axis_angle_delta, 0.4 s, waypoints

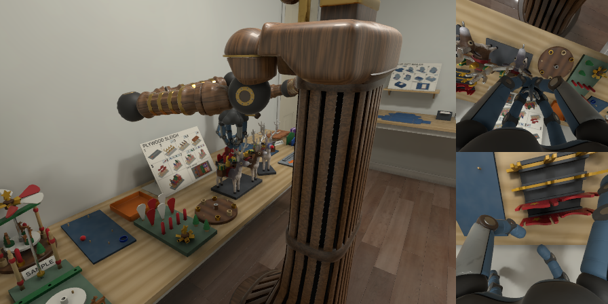R 745 -504 123, 0 0 -100, 71 71 0, 40, tips 0 -30 163, 146 0 158, 0 29 163, -144 0 159. L 337 -20 298, 1 -4 -100, -90 44 -3, 8, tips 0 11 179, 14 -2 179, 0 -16 180, -14 -3 180. Base. Camera -370 929 711, 58 -74 -35, -79 -61 -2

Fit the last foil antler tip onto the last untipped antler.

right position: 0.0 0.0 0.0; rotation: -1.00 -0.04 0.01 0.1; gripper: 4.0; thumb: 0.0 0.0 0.0; index: 0.0 0.0 0.0; middle: 0.0 0.0 0.0; ring: -0.2 0.0 -0.2
left position: 0.0 0.0 0.0; gripper: 1.8; thumb: 0.0 0.7 0.0; index: 0.7 0.0 0.0; middle: 0.0 -0.7 0.0; ring: -0.7 0.1 0.0
base: 0.0 0.0 0.0
